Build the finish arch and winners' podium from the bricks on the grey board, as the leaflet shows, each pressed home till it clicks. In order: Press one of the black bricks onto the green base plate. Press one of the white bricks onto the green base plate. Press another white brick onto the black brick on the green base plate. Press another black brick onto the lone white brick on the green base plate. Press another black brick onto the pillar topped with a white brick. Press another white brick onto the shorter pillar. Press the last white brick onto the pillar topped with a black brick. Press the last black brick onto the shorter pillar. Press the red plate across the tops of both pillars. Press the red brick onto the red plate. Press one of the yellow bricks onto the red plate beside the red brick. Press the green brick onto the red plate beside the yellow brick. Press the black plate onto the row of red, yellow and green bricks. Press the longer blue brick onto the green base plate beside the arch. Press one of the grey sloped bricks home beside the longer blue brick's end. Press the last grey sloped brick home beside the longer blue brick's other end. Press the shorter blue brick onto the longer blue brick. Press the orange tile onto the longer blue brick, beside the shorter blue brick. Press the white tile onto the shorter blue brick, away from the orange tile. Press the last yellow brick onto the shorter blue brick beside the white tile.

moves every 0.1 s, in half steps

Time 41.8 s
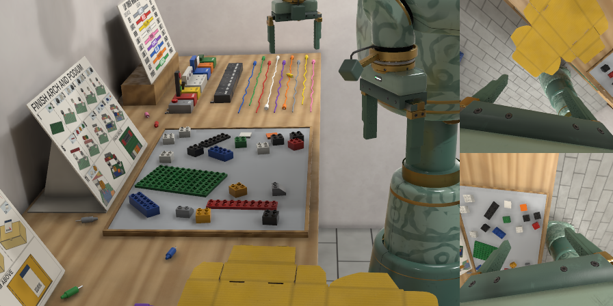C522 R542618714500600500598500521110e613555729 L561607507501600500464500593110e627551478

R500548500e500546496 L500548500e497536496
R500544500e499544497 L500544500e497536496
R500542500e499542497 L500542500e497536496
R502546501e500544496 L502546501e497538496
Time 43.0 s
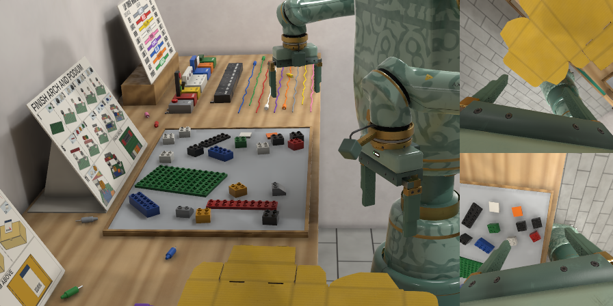C522 R542647714501600500598499521110e613584726 L561636507501600500464500593110e625576475

R502536501e503532495 L502534501e497530496
R502534501e503532495 L502532501e498530495
R500526500e502528496 L500526500e496528494
R500514500 L500516500e497518496
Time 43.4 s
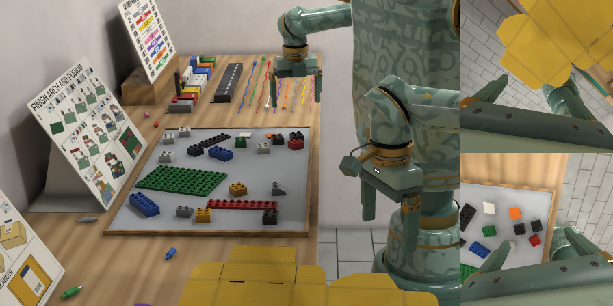C522 R542654714500600500598500521110e613590725 L561643507501600500464500593110e625582474

L500504500
R502502501
hold
hold
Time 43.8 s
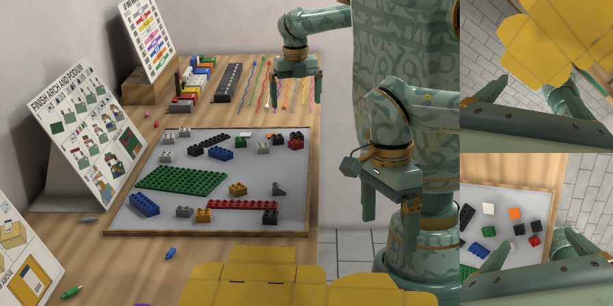C522 R542655714500600500598500521110e613591725 L561643507501600500464500593110e625583474

hold
R501514494500500500460e504526487
R503532490499500502460e510554467
R502554492499500502460e508578448
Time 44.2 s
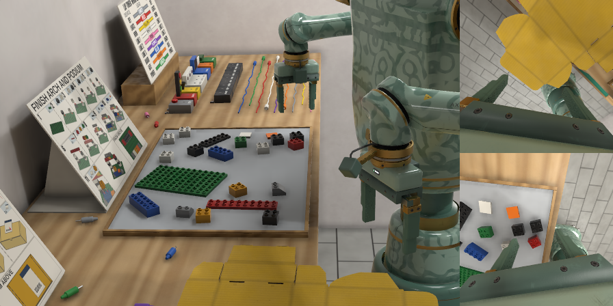C522 R542660713499600500598501521066e614597721 L561643507501600500464500593110e625583474

R504568493500500500469e504592433
R501556494e501576438
R500536496e498546459
R501520498e498520481
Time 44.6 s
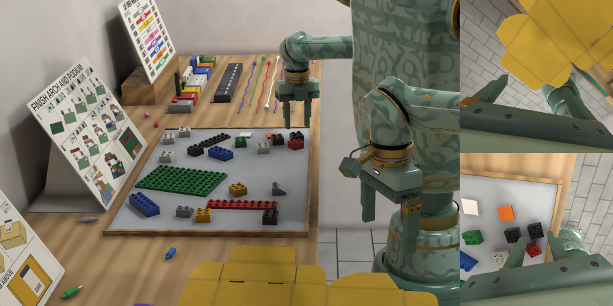C522 R542670712499600500598501521044e615612709 L561643507501600500464500593110e625583474

R502512501e499508493
R500506500e499502497
Re498500499
hold
hold
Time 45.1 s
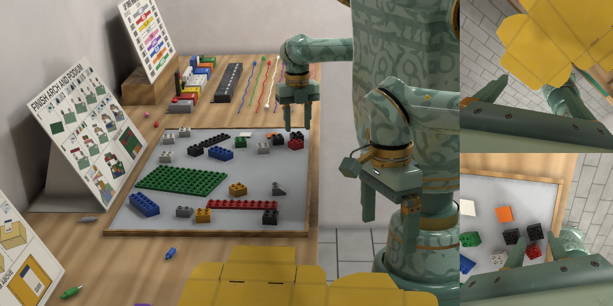C522 R543671712499600500598501521044e615613708 L561643507501600500464500593110e625583474

hold
R499506502498498499500
R496514503
R497522501500498500500
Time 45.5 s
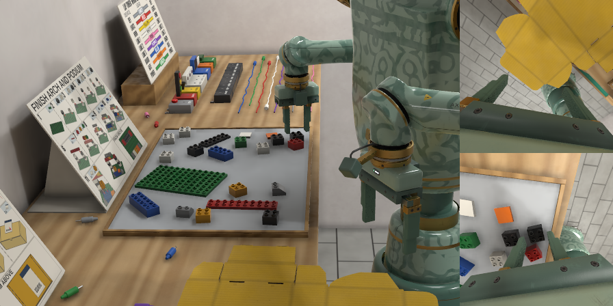C522 R542674713500600499598500522044e614614708 L561643507501600500464500593110e625583474

R500524500
R500518500
R500512500e499512488
R500508500
